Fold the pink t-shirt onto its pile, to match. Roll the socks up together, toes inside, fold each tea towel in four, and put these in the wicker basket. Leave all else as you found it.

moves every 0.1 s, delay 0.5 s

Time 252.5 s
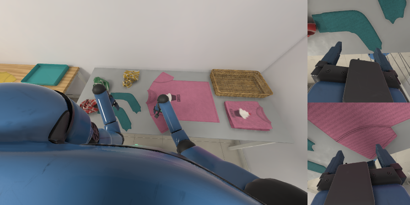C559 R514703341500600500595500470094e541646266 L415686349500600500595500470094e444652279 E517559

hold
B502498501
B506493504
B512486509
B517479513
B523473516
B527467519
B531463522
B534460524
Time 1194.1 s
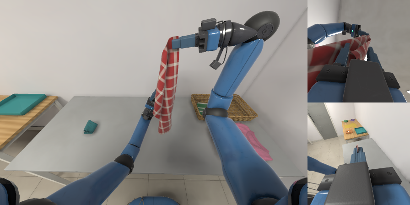C542 R515522352405521525524491597002e569590330 L510584363538408490411460522052e461642294 E500542

L500499499498504501500
hold
L500500500500501500500
hold
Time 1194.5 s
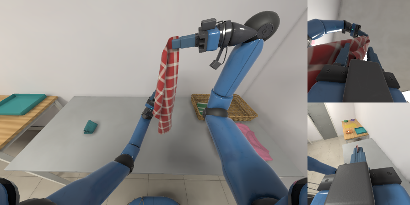C542 R515522352405521525524491597002e569590330 L510584363539408489414460532052e462642294 E500542

hold
hold
hold
hold
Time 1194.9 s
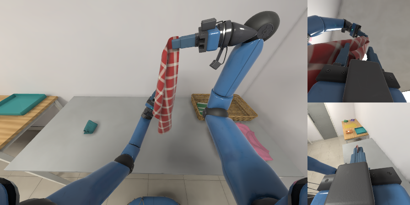C542 R515522352405521525524491597002e569590330 L510583363539408489416460536052e462642294 E500542

hold
hold
hold
hold
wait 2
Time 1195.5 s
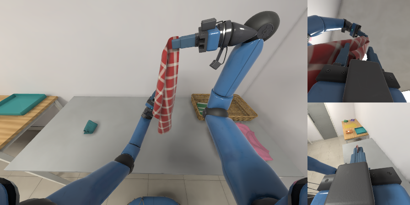C542 R515522352405521525524491597002e569590330 L510583363539408489416460537052e462642294 E500542

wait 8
L499498497500500500460
L499497495500500500460
L499498495500500500460
L499499496500500500460
L500499498500500500465
hold
hold
hold
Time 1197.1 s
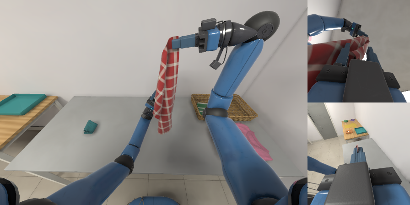C542 R515522352405521525524491597002e569590330 L510583362539408489416460537028e461642293 E500542

hold
hold
hold
hold
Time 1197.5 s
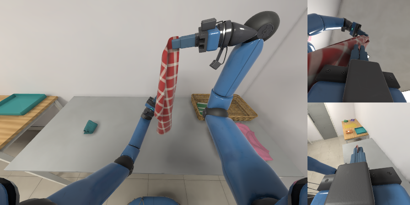C542 R515522352405521525524491597002e569590330 L510583362539408489416460537006e461643292 E500542

hold
hold
hold
hold
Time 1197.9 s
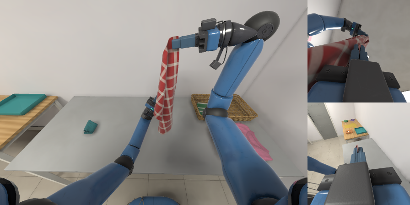C542 R515522352405521525524491597002e569590330 L510582362539408489416460537006e461643293 E500542

hold
hold
hold
hold
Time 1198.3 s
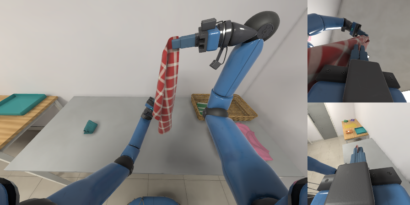C542 R515522352405521525524491597002e569590330 L510583362539408489416460537006e461643292 E500542

hold
hold
hold
hold
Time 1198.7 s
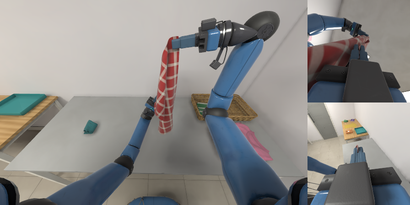C542 R515522352405521525524491597002e569590330 L510582362539408489416460537006e461643293 E500542

hold
hold
hold
hold
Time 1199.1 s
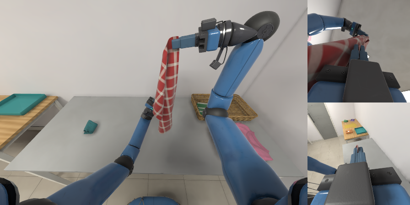C542 R515522352405521525524491597002e569590330 L510583362538408489416460537006e461643293 E500542

hold
hold
hold
hold
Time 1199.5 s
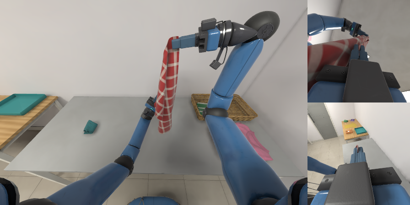C542 R515522352405521525524491597002e569590330 L510582362539408489416460537006e461643293 E500542

hold
hold
hold
hold
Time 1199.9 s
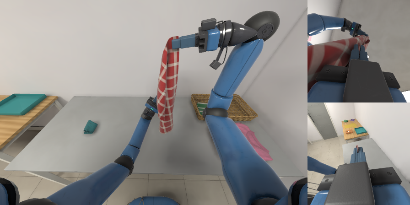C542 R515522352405521525524491597002e569590330 L510583362539408489416460537006e461643293 E500542

hold
hold
hold
hold
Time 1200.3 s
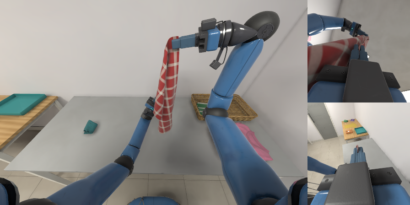C542 R515522352405521525524491597002e569590330 L510583362538408489416460537006e461643293 E500542

hold
hold
hold
hold
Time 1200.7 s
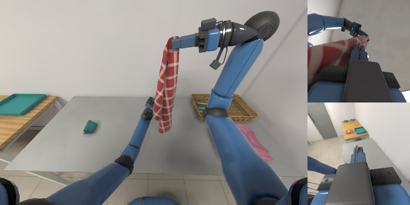C542 R515522352405521525524491597002e569590330 L510582362539408489416460537006e461643293 E500542

hold
hold
hold
hold
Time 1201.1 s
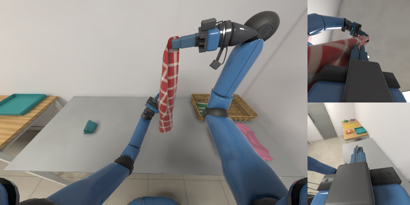C542 R515522352405521525524491597002e569590330 L510582362539408489416460537006e461643293 E500542

hold
hold
hold
hold
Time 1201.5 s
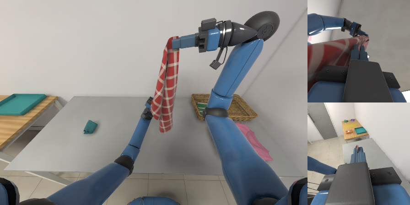C542 R515522352405521525524491597002e569590330 L510583362539408489416460537006e461643293 E500542

hold
hold
hold
hold
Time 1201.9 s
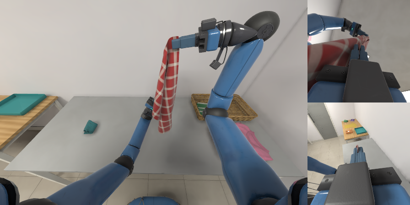C542 R515522352405521525524491597002e569590330 L510583362538408489416461537006e461643292 E500542

hold
hold
hold
hold
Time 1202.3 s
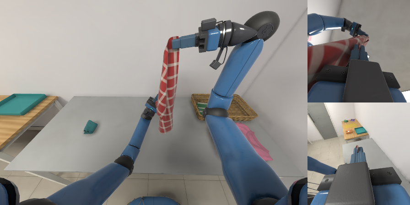C542 R515522352405521525524491597002e569590330 L510583362538408489416461537006e461643293 E500542

hold
hold
hold
hold
